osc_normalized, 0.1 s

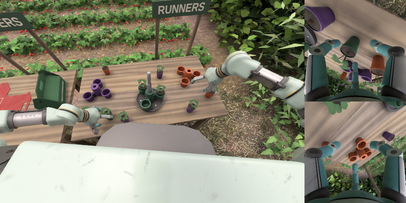R 545 -254 182, 32 23 -92, 75 53 39, 82, tips 0 -49 146, 42 24 147, -42 24 147. L 326 320 71, 34 -17 -93, -83 40 -38, 81, tips 0 49 147, 42 -24 147, -42 -24 147. Base. Camera 92 5 714, 49 4 -87, 7 -100 0

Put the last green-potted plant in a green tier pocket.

[0.000, 0.000, 0.000, 0.000, 0.000, 0.000, -0.15, 0.000, 0.000, 0.000, 0.000, 0.000, 0.000, 0.000, 0.000, 0.000, 0.016, -0.008, -0.024, 0.000, 0.000, 0.000, -0.15, 0.000, 0.000, 0.000, 0.000, 0.000, 0.000, 0.000, 0.000, 0.000, 0.000, 0.000, 0.000]
